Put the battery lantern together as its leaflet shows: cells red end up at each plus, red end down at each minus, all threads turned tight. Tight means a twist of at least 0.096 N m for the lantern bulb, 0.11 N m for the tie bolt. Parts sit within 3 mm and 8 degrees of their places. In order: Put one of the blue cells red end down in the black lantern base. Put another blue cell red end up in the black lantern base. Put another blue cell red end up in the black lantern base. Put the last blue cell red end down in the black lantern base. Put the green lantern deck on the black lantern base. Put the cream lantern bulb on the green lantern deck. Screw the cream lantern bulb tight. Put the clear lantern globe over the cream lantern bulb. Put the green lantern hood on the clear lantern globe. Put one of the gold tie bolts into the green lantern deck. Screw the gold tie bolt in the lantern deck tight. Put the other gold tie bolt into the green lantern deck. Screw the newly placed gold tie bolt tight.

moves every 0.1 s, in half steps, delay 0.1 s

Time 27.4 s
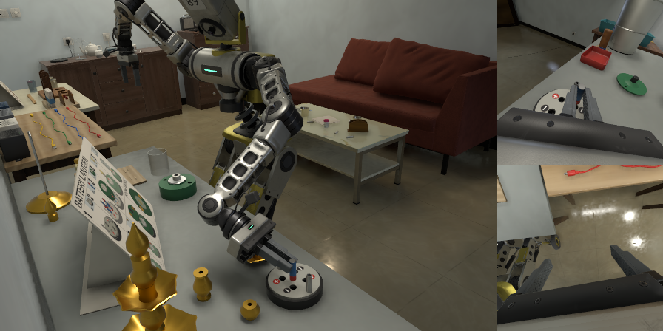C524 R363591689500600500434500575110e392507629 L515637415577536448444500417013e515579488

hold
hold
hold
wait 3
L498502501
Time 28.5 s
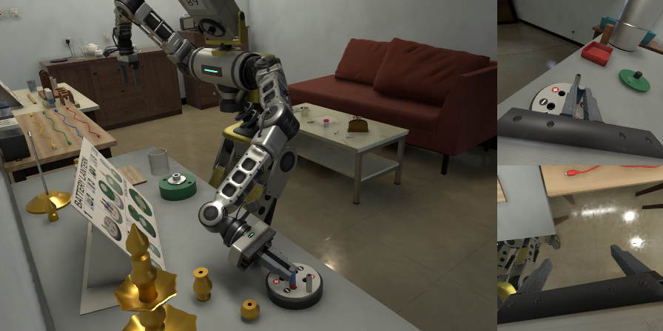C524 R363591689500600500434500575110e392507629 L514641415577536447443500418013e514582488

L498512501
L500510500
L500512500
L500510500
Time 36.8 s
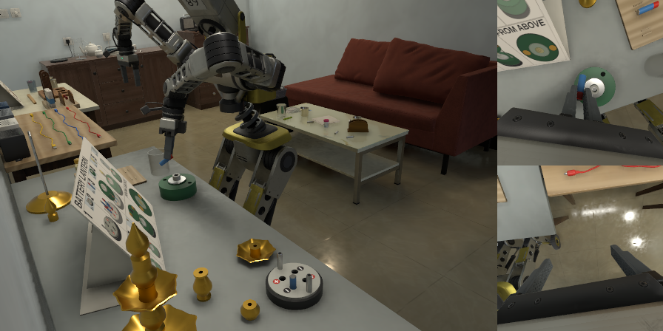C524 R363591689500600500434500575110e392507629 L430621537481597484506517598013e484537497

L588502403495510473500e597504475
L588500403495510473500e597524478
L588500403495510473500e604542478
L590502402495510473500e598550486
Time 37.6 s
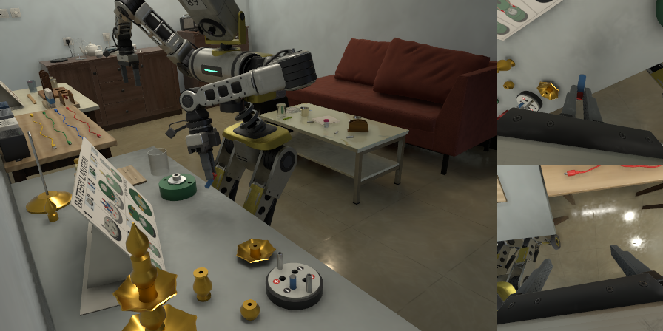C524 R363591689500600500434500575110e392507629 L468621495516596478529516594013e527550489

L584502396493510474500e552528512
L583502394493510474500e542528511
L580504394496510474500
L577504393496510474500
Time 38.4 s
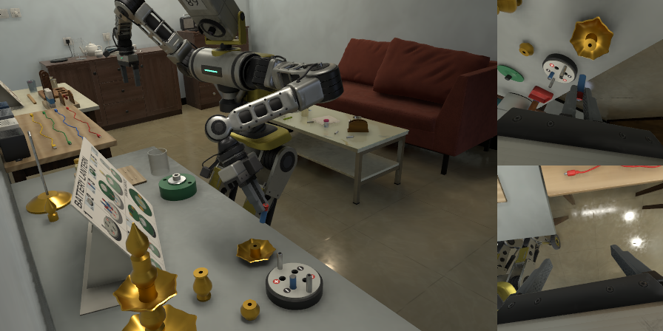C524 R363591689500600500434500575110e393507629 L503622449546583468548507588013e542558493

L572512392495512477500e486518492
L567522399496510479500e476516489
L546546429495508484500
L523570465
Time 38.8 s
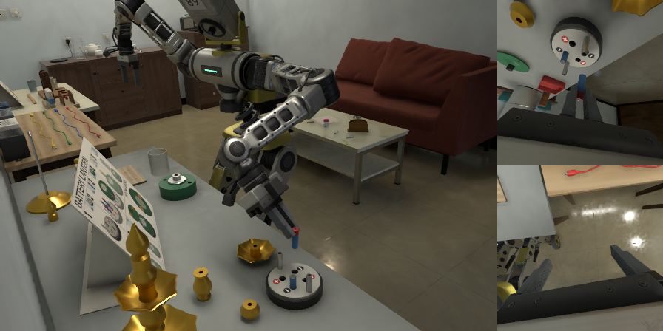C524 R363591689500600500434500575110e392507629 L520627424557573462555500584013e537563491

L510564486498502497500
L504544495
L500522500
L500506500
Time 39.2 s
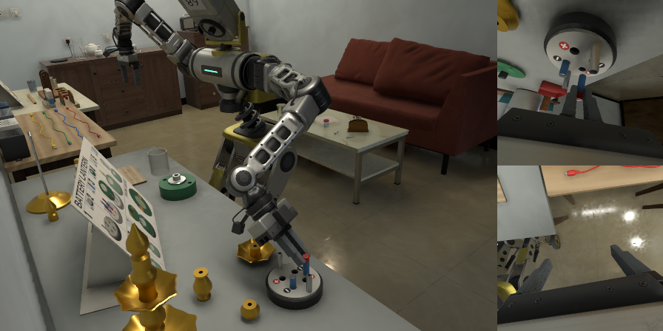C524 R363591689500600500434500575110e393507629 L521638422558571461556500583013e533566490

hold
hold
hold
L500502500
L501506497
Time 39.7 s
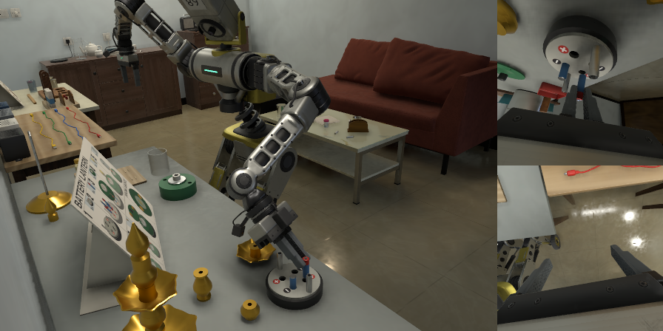C524 R363591689500600500434500575110e393507629 L521639422558571461556500583013e533566489

L500510496498500501500
L498512497
L499510498
L500510500
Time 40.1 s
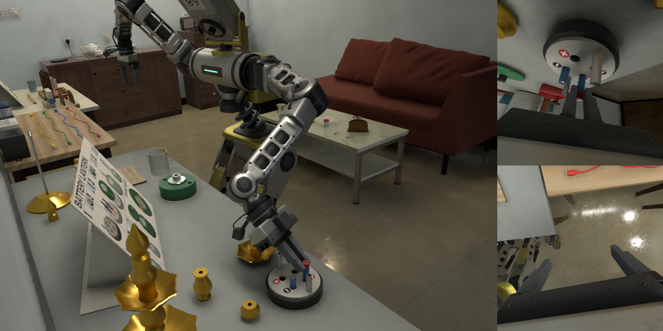C524 R363591689500600500434500575110e393507629 L521641421558571460556500583013e532567489

L501512502
L500512500
L500510500
L500510500
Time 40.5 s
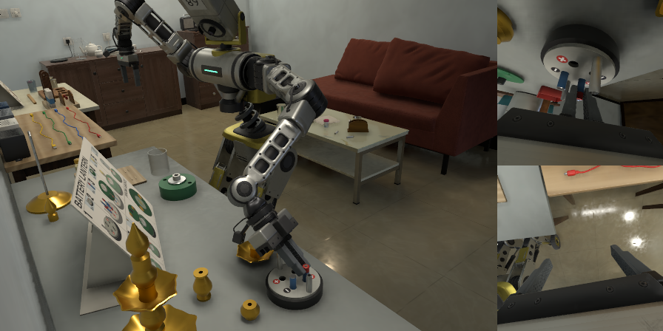C524 R363591689500600500434500575110e393507629 L521644421558571460556501583013e531568489

L500512500
L500510500500500500510
L500506500500500500509
hold
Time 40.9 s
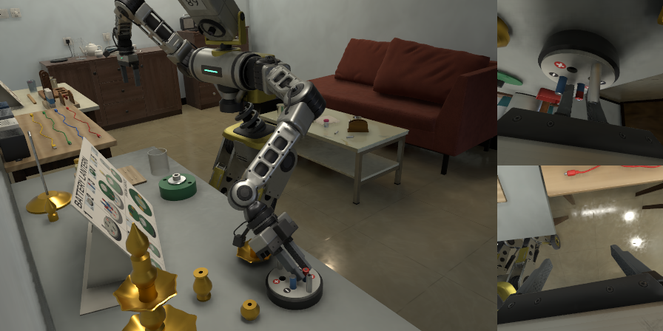C524 R363591689500600500434500575110e393507629 L521646421558571460556500583023e530569489

hold
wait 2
L497474502
L491450508501500502500
L465442534505500508500
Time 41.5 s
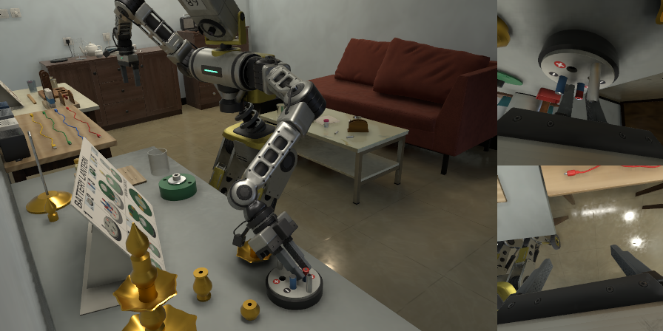C524 R363591689500600500434500575110e393507629 L521644421558571460556500583022e531568489

L436444561510500513500
L419446574512500516500
L413452580513500518500
L410456582514500519500
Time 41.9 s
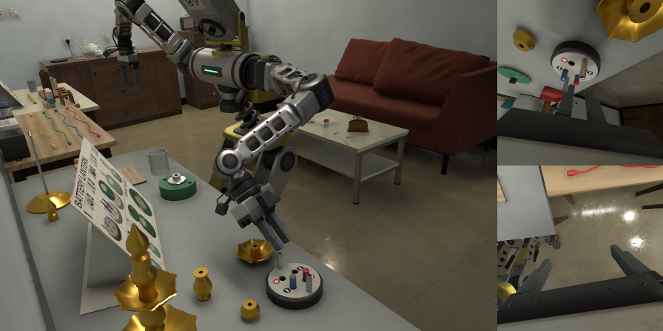C524 R363591689500600500434500575110e393507629 L509631432551578464557501582022e536563491

L408456583516500518500e486478497
L407460586516500518500e474478493
L406466587514500519500e471482492
L404474588514500519500e464484492
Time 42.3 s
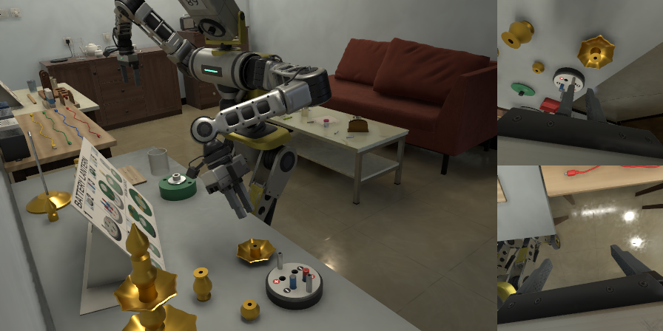C524 R363591689500600500434500575110e392507629 L489622451539588473557500582022e534559490

L404478588517500520500
L403484591517500520500
L402490592515500521500
L402496592515500521500
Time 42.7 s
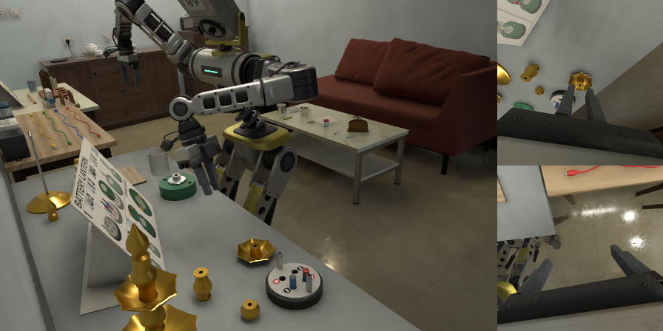C524 R363591689500600500434500575110e393507629 L468616470525595483558500582022e525556488

L400500593517500520500
L401502590517500520500e437494497
L401502590516500523500e434494501
L402502592516500523500
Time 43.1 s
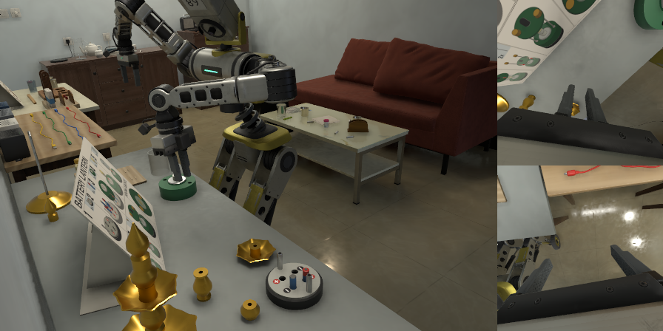C524 R363591689500600500434500575110e393507629 L446616490510599494558499582022e512555487

L402504592515500521500
L401502590515500521500
L399500591516500523500
L401502590516500523500
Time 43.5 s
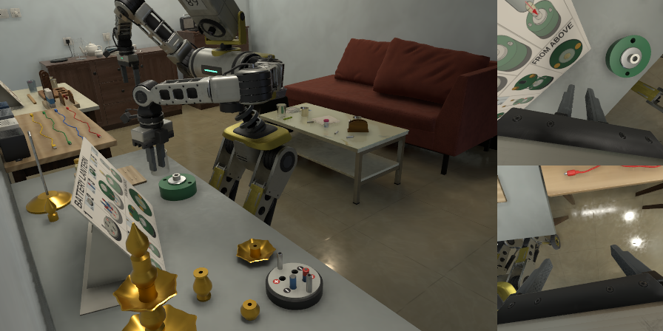C524 R363591689500600500434500575110e392507629 L424616510494600505558499581022e497556488

L401504590515500521500e429510523
L401508590515500521500
L402514589515500521500
L402522589515500521500
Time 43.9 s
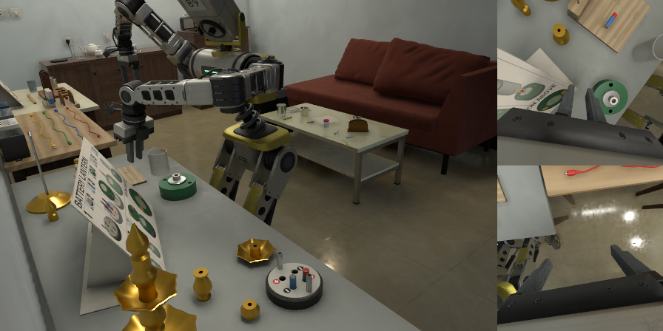C524 R363591689500600500434500575110e393508629 L402617530479596517559499581022e481559493

L404528588514500522500
L406534587514500522500
L406538584514500522500
L407546581514500522500
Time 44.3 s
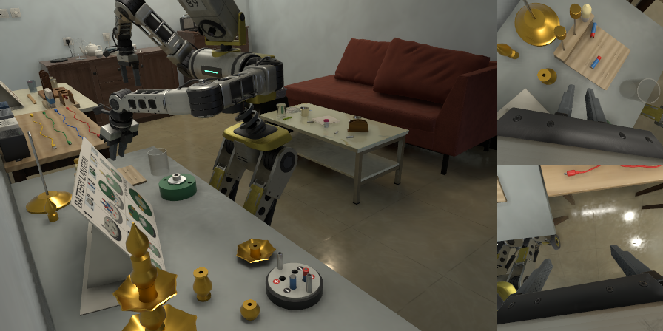C524 R363591689500600500434500575110e393508629 L379624552463589528559499581022e462570505

L409550580514500522500
L411552581514500519500
L415552579513500520500
L421548570512500519500
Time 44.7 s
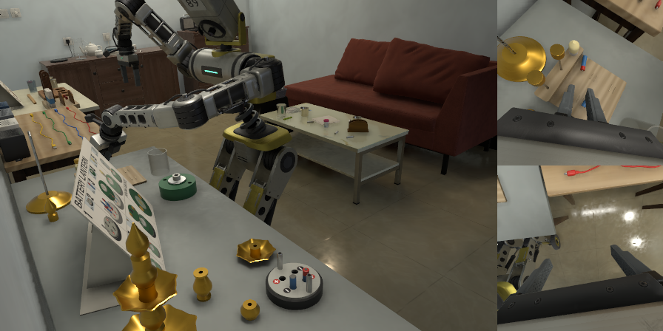C524 R363591689500600500434500575110e393508629 L361633567452580536559499580022e452579517

L434542557510500515500
L460540534505500511500
L482536513
L494522501
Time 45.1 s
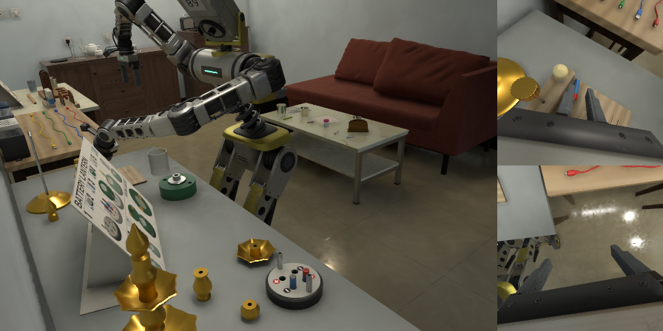C524 R363591689500600500434500575110e393508629 L348642580445572542560499580022e446589535

hold
L500502500
hold
hold
L498508497501498502500
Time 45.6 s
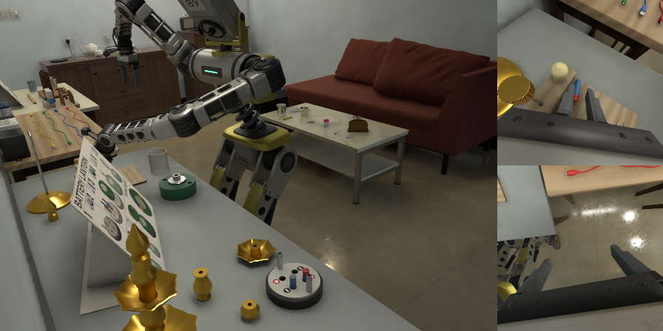C524 R363591689500600500434500575110e393508629 L347645580444571542560500580022e445591537

L497516495
L497522495
L497526499
L500526500
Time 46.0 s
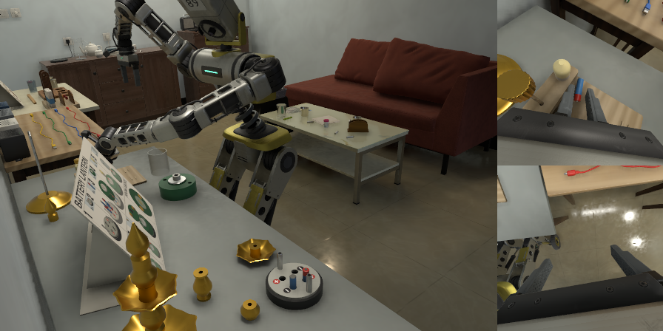C524 R363591689500600500434500575110e393508629 L346648580443571542559500581022e446592538

L500522500
L500514500
hold
L500500500
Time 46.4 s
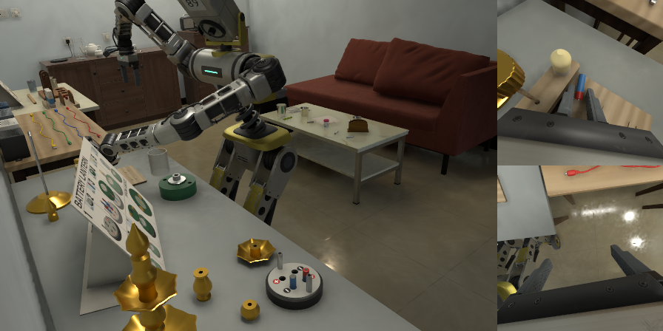C524 R363591689500600500434500575110e393508629 L346653580443571542559500581022e446595542

L500500500500500500478
hold
hold
hold
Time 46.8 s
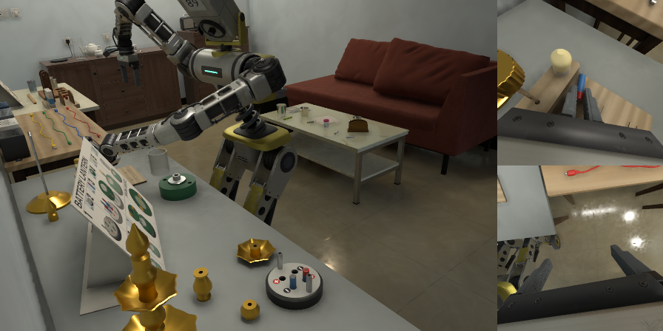C524 R363591689500600500434500575110e393508629 L346653580443571542559500581013e446595542

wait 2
L503476498502498499500
L511450498505494497500
L534446493515484490500
L557454490524474482500
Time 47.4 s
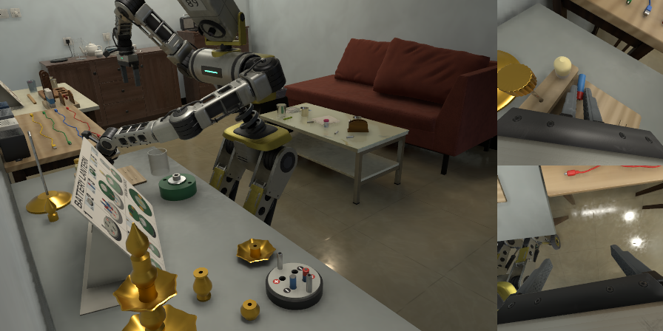C524 R363591689500600500434500575110e393508629 L348646579443570542556497583013e446592536

L574456487530468479500
L590452486536460475500e560490411
L604448482543452471500e575504413
L612446475547448469500
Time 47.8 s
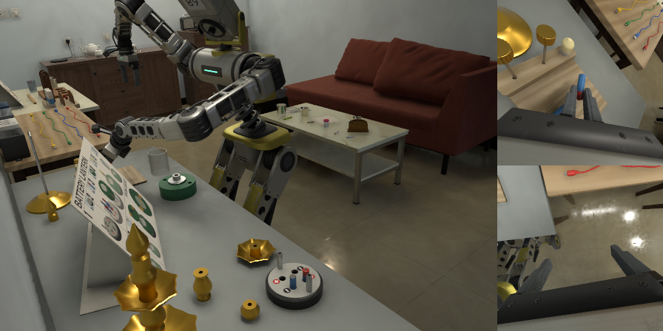C524 R363591689500600500434500575110e393507629 L366635576442570543528468590013e456587516

L612450473548448468500
L610456465548448470500
L608462454546448471500
L606468443544450473500e619512452
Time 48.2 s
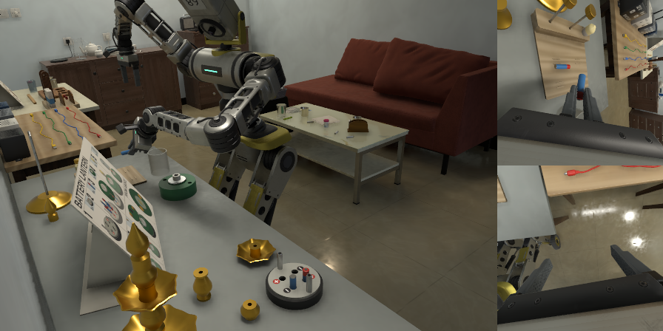C524 R363591689500600500434500575110e392507629 L391624569440567544483436575013e476590500

L604476436544450475500e628504460
L600486426541450479500e639494470
L596492419538452481500e647484482
L593496414536454482500e649468494
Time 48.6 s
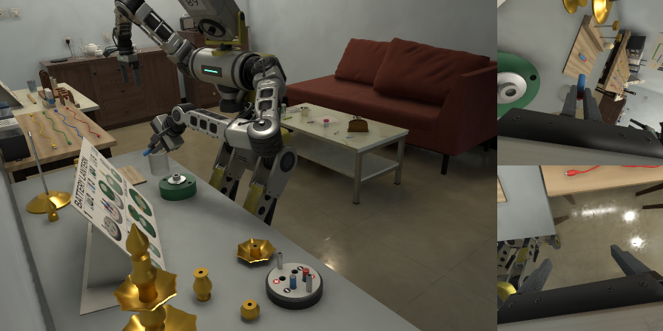C524 R363591689500600500434500575110e392507629 L414620554435564541448423538013e505591491

L591500411534454483500e648450507
L589502409534454483500e640436521
L589502409535454485500
L588502407535454485500
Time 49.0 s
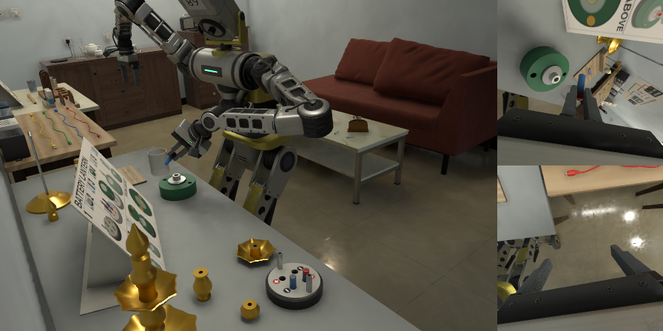C524 R363591689500600500434500575110e392507629 L434619535429562533433426496013e537580493

L588500407533454484500
L588502407533456484500
L589502409533456484500
L588502407535454485500e552446557
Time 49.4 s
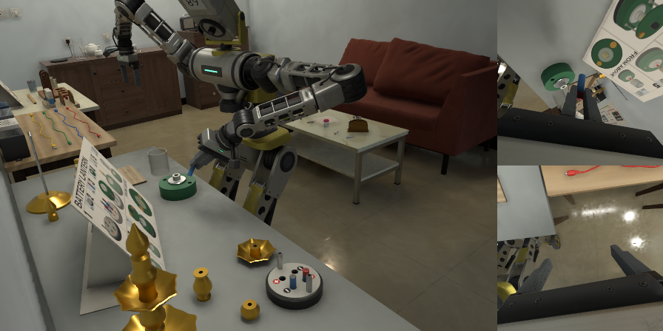C524 R363591689500600500434500575110e392507629 L454619514426563524434441454013e560562505

L588502407534454486500e543464554
L585502405532456487500
L581504403530458488500
L576506399527460490500
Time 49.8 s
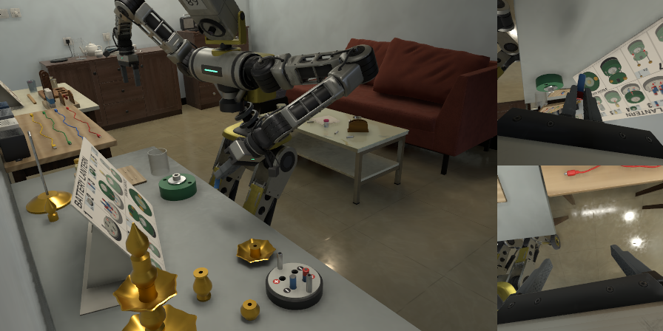C524 R363591689500600500434500575110e392507629 L473620493426566515451463421013e570552516

L571506395525460491500
L566508391522462493500
L560510388520464495500e492520484
L556510385517466497500
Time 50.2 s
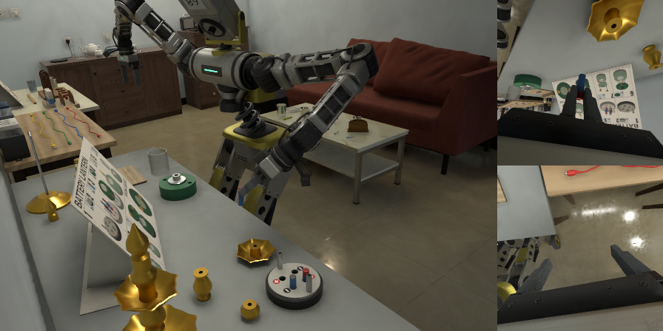C524 R363591689500600500434500575110e392507629 L489621469427568505475481405013e570551517

L552510383514468496500
L551510381512468497500
L549512382512468497500
L547516386511468498500
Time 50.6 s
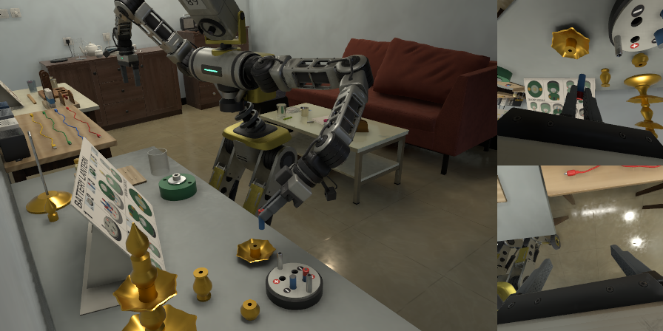C524 R363591689500600500434500575110e392507630 L501623443428569496499493400013e565558510

L543524395511472498500
L530548427508480497500
L515574463503488498500
L507568484
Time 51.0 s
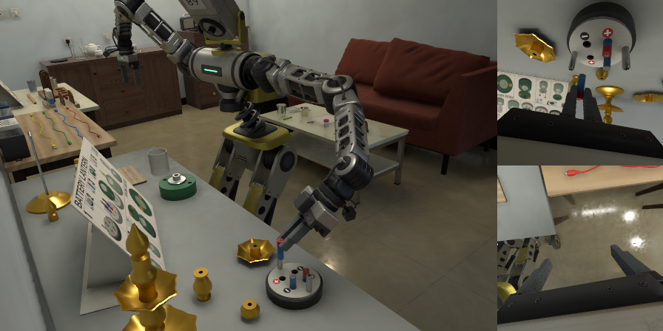C524 R363591689500600500434500575110e392507630 L509631425430571488517501401013e554568500

L501548494
L500526500
hold
hold
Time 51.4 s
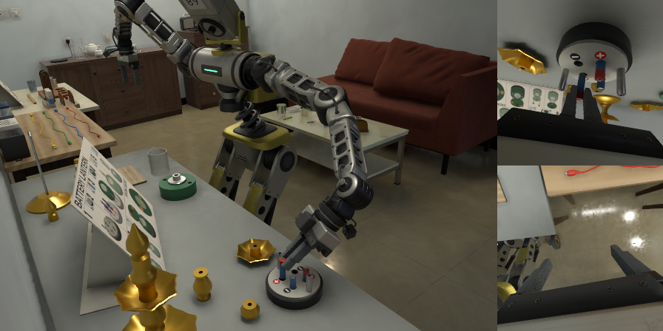C524 R363591689500600500434500575110e392507630 L510640423431571487518500402013e549574497

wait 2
L499500498
L499502498
L499506498
L499508498
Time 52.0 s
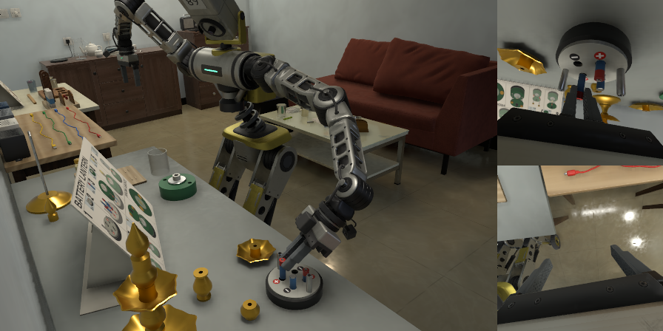C524 R363591689500600500434500575110e392507630 L510641423431571487518500402013e549575497

L497510499
L500512500
L500512500
L500510500
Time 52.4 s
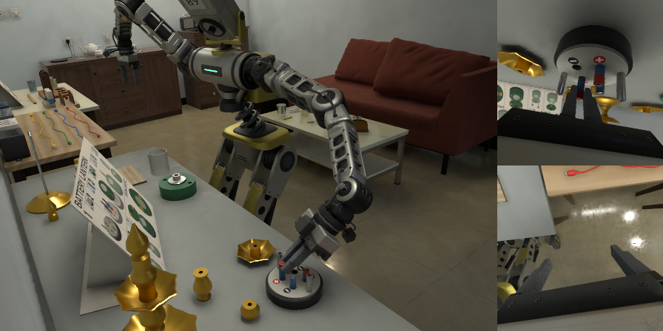C524 R363591689500600500434500575110e392507630 L510643423431571487518500402013e547576497

L500510500
L500512500
L500510500500500500510
L500504500500500500509
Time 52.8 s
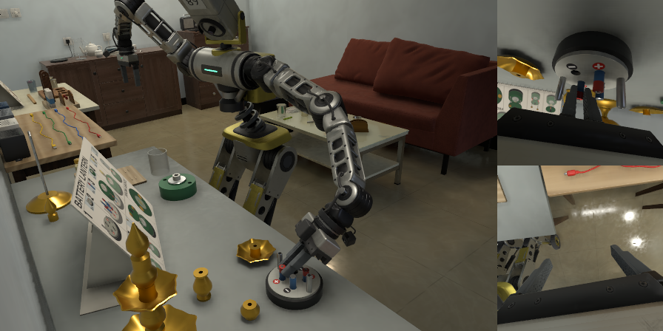C524 R363591689500600500434500575110e392507630 L510645423431571487518500402013e546578496

hold
hold
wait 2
L500476500
L499448503
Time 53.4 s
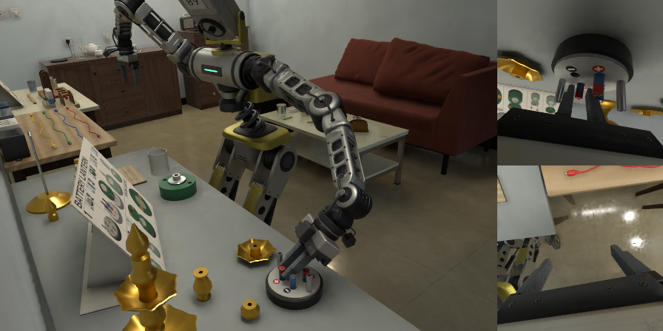C524 R363591689500600500434500575110e392507630 L509645423431571487518500402022e547577496

L496422517498506501500
L487410536494514501500
L473434571488524503500
L460468603483536503500
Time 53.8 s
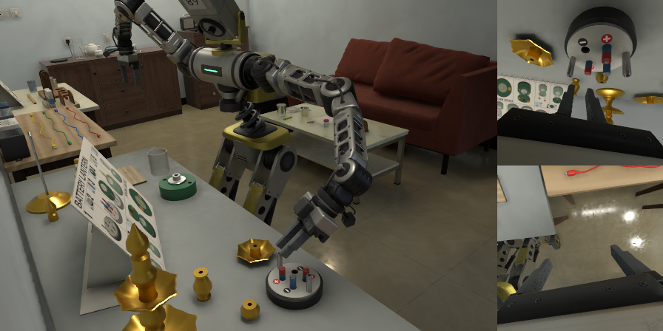C524 R363591689500600500434500575110e392507629 L508630427430570489513498401022e555568501

L456488619482542502500e546456544
L456492622480544503500e540470541
L456492622482544504500e530470538
L455490620482544504500e522472531
